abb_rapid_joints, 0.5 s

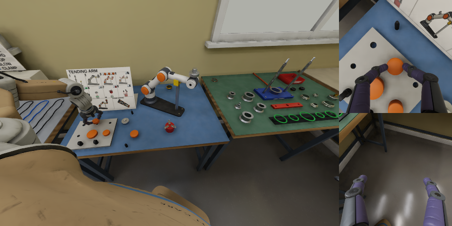R joints 80 71 -96 105 -59 -47 -114, 443 -539 122, 49 -43 -76, -64 -77 2, 126, tips 0 -74 146, 0 74 147. L joints 73 84 -102 83 -54 -18 -102, 276 686 40, 8 35 -93, 98 -18 2, 32, tips 0 24 145, 0 -25 146. Torso joints 493. Base. Head 28 47. Camera 91 38 610, 60 32 -73, 47 -88 0
T_ROB_R: MoveAbsJ [79.8,70.6,-96.5,105.1,-59.4,-47.1,-114.0], vmax, fine, tool0;
T_ROB_R: g_MoveTo 126.1;
T_ROB_R: Set_thumb [0.0,-74.5,146.1];
T_ROB_R: Set_index [0.0,73.8,146.7];
T_ROB_L: MoveAbsJ [73.2,84.1,-102.3,82.6,-54.4,-18.4,-101.8], vmax, fine, tool0;
T_ROB_L: g_MoveTo 31.6;
T_ROB_L: Set_thumb [0.0,23.6,145.5];
T_ROB_L: Set_index [0.0,-24.6,146.0];
Set_torso [492.6];
Set_base [0.0,0.0,0.0];
Set_head [28.0,46.9];

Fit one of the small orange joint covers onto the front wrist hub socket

T_ROB_R: MoveAbsJ [79.8,70.5,-96.5,105.1,-59.4,-47.0,-114.0], vmax, fine, tool0;
T_ROB_R: Set_thumb [0.0,-74.4,146.1];
T_ROB_R: Set_index [0.0,73.6,146.8];
T_ROB_L: MoveAbsJ [71.7,81.7,-100.2,91.8,-47.5,-30.4,-88.0], vmax, fine, tool0;
T_ROB_L: g_MoveTo 16.7;
T_ROB_L: Set_thumb [0.0,0.1,136.6];
T_ROB_L: Set_index [0.0,9.0,130.9];
Set_base [0.1,0.1,0.0];
Set_head [27.9,47.0];
